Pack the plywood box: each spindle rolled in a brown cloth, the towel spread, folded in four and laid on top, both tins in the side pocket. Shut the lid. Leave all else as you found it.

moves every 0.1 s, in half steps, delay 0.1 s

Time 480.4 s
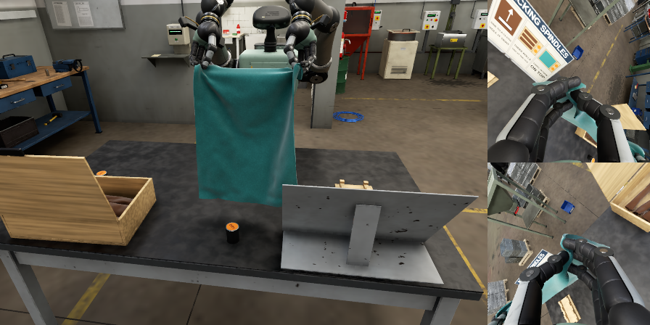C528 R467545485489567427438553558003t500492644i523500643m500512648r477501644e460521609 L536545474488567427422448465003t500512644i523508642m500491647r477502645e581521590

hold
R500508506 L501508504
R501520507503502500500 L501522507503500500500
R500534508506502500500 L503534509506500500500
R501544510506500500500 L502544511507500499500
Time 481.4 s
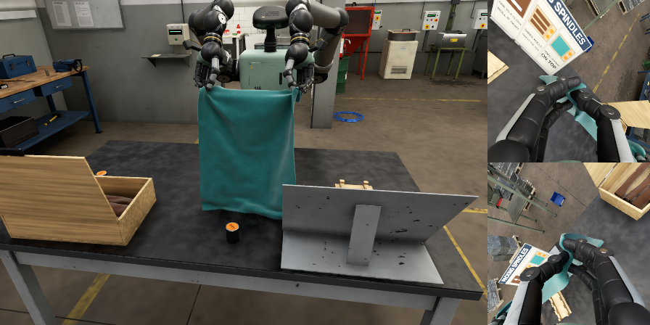C528 R468566494490576436439546565003t500492644i523500643m500513648r477501644e450522610 L537566483490577437422455458003t500512644i523508642m500491647r477502645e591523588

R507562554517500498500i500499500m500487495r500498499 L508562553517500498500
R508562553517498498500 L508562553517500498500
R507564554517500498500t500514493 L510562554516500496500
R508562555517500498500 L511560556516500496500
R510560557516500496500 L510558557516500499500e521506496
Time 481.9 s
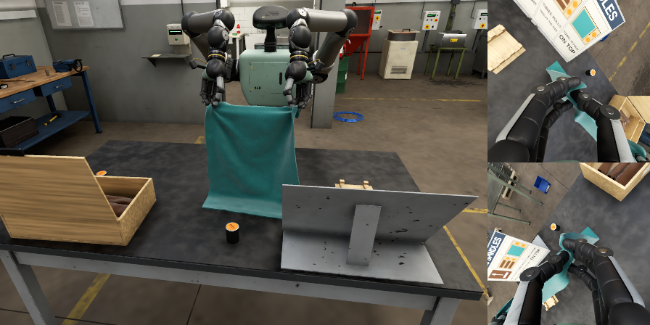C528 R470583508491585448440537571003t500492644i523500644m500513648r477501644e442524612 L539583497492585448420463452003t500512644i523508642m500491647r477502645e599525587

R508558558514500498500 L510558557516500499500
R507558557514500498500 L510558557514500498500
R508558555517500498500 L510558557516500496500
R507560557517500498500 L510560557516500496500
R508560555514500498500 L508558555514500498500
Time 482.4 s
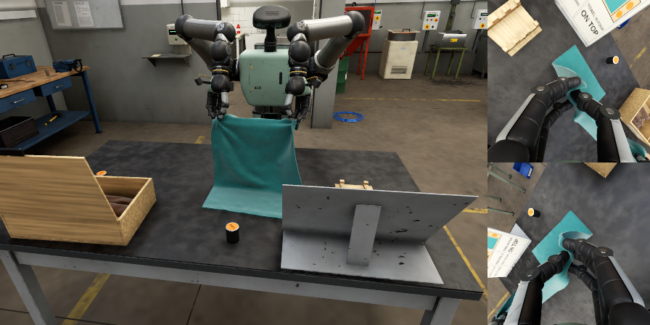C528 R473599523493591460440529575003t500493644i523500644m500513648r477501644e435527613 L542600512494591460420472448003t500512644i523509642m500491647r477502645e606527586

R508560558514500498500 L510558557514500498500
R509558560514500498500 L511558558514500498500
R508556558514500498500 L511558558514498498500
R508558558514500498500 L508558558514498498500
R508558558514500498500 L510556557514500498500
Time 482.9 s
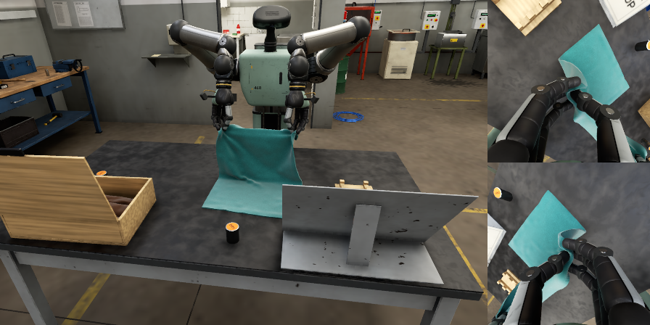C528 R475616538495596471441521578003t500493644i523500643m500513648r477501644e429532612 L544616527496596471420480444003t500512644i523509642m500491648r477502645e611532584

R509558560514500498500 L511556558514500498500e512516492
R509556560513500499500 L509556560513500499500
R508558561513500499500 L509558560513500499500
R508558561514500498500e488522493 L509558560514500498500
R509558560514500498500e492522491 L509556560513500496500
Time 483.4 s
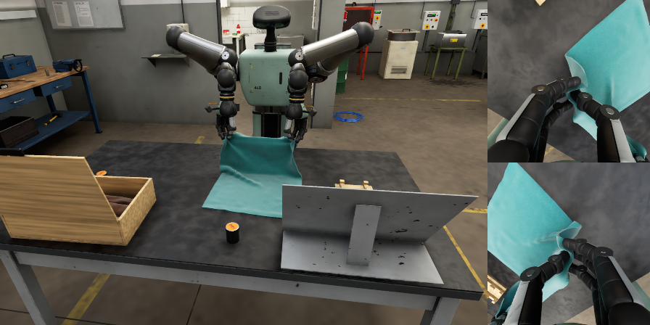C528 R478631554497598483441512580003t500493644i523500643m500513648r477501644e425538611 L547631542497598483419488442003t500511644i523509642m500490648r477502645e615537581

R508556558511500498500e492526488 L511556561511500498500
R508554558511500498500e492526488 L511554558511500498500
R509552560511500498500 L511554558511500498500
R508550555510500499500 L508550555510500499500
R507546551508500500500 L508546553508500500500
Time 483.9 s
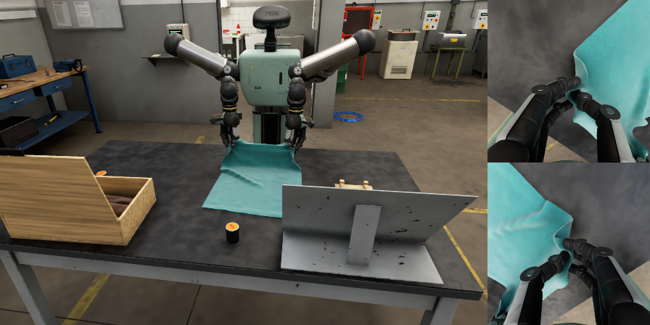C528 R480646569499600492441506581003t500493643i523500643m500513648r477501644e422544608 L549646558499600493419495442003t500511644i523509642m500490648r477502645e616544578

R507542548508500500500 L508540547507500499500
R506536544507500499500 L507536543507500499500e496516490
R503532538506500497500 L506532538507500499500
R505528534504500499500 L506526533
R503524530503500500500 L505522528503500500500
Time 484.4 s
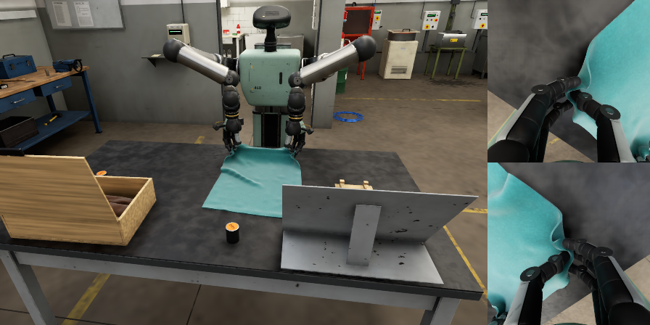C528 R482656580500600498442502581003t500493643i523500643m500513648r477501644e421550606 L551656569500600498419499442003t500511644i523509642m500490648r477502645e616549576

R503518524503500500500 L505518523503500500500
R504514519503500500500 L504512519
R501510513 L502508514501500499500
R500504508 L501504507
hold
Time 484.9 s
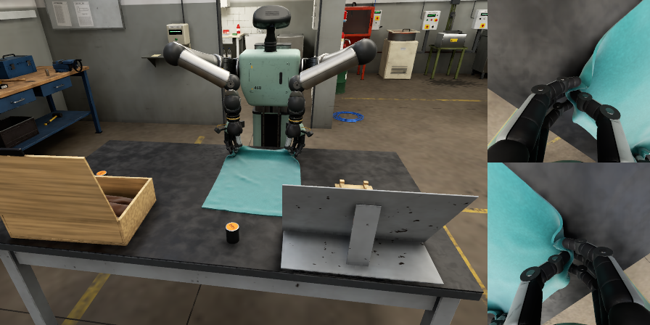C528 R483660584500600499441500581003t500493643i523500643m500513648r477501644e421552605 L552659573500600500419500442003t500511644i523509642m500490648r477502645e616551575

hold
hold
R500502506 L501502504
R500506511 L501506507
R501510516 L501508510
R501510516 L501508510
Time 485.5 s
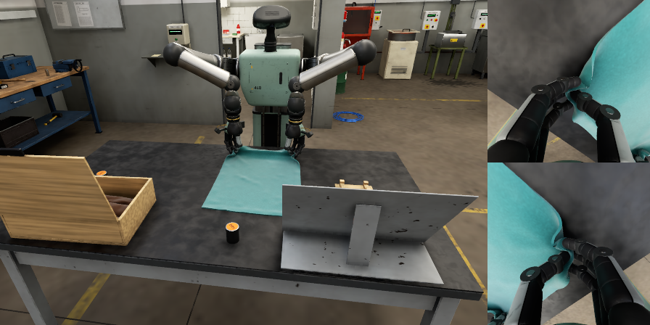C528 R483661585500600499441500581003t500493643i523500643m500513648r477501644e421553604 L552661573500600500419500441003t500511644i523509642m500490648r477502645e616552574

R501510516e503502497 L504510510
R502510514 L504510510
R504508513 L503506509
R501506510 L503504506
R498504507 L501502504
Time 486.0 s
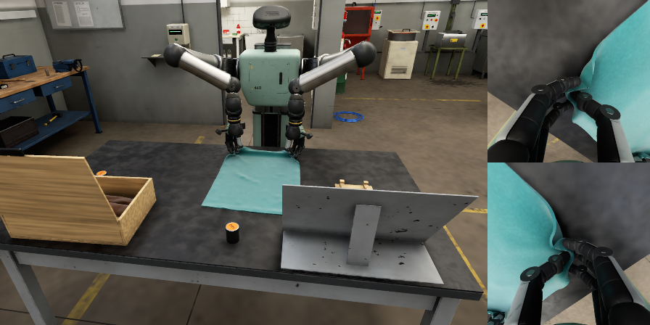C528 R483663588500600499441501581003t500493643i523500644m500514648r477501644e422554604 L552663575500600500419500442003t500511644i523509642m500490648r477502645e616553574

Rm500485494
hold
hold
R499494499501504501500 L500494497500496500500
R497486494501510501500 L499486493500490500500
R498478489500516500500 L498476486500484500500
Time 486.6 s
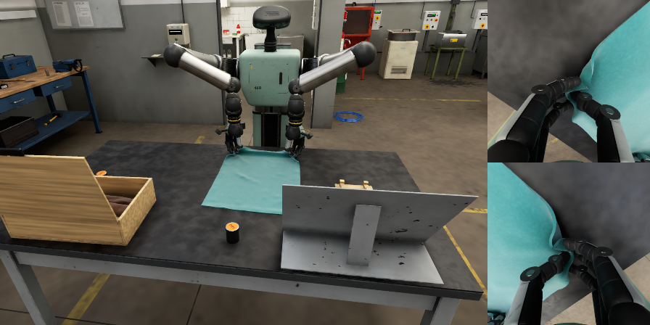C528 R483662587499600500444500583003t500494643i523500643m500514648r477501644e422553604 L552662574500600500421500439003t500511644i523509642m500490648r477502645e616553574

R496472481500520500500 L496472481500480500500
R495466477500524500500 L496468479500478500500
R495464477500526500500 L495464477499476499500e498478507
R496464479500526500500 L495464477499474499500e496478507
R497464476500526500500 L495464477500474500500e498484507
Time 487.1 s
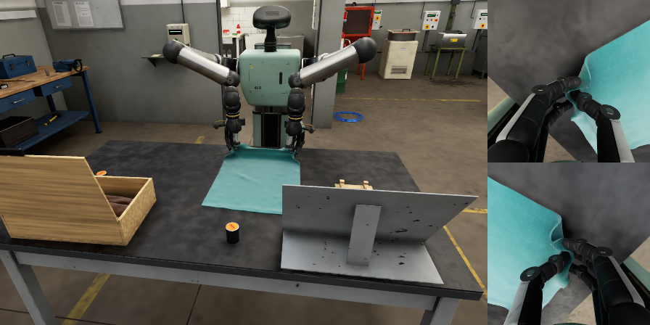C528 R482654581500600500464500593003t500494643i523499643m500514648r477502644e421549607 L550653568500600500436500423003t500511644i523509642m500490648r477502645e616548576

R497462476500528500500 L495464477500476500500
R497462476500528500500 L495464474500476500500
R497462476500526500500 L494464476500474500500
R497462473500526500500 L494462476500474500500
R497462473500526500500 L494462476499476499500
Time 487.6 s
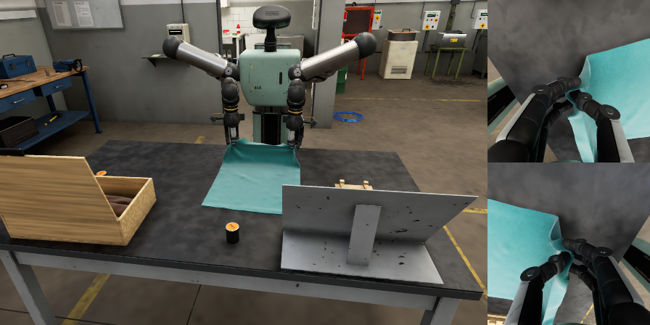C528 R481644574500600500489500599002t500494643i523499643m500514648r477502644e421545609 L549644561500600500456500410003t500511644i523509642m500490648r477502646e616544578

R497462476500526500500e510482505 L495464474499476499500
R497462476500526500500 L495464474500476500500
R497464476500524500500 L495464477500476500500
R498470480500520500500 L495470480500480500500
R498476483500518500500 L496476484499484499500
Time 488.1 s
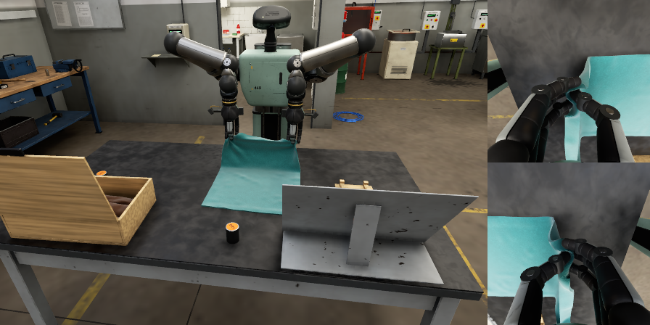C528 R480635568500600500509500600002t500494643i523499643m500514648r477503644e423542610 L547635555500600500474500403003t500511644i523509642m500490648r477502646e615542579

R498482489500514500500e510488499 L496482490499488499500
R499486493499508501500e513484502 L497486494500492500500
Re508490500 L501492499500496500500
hold
hold
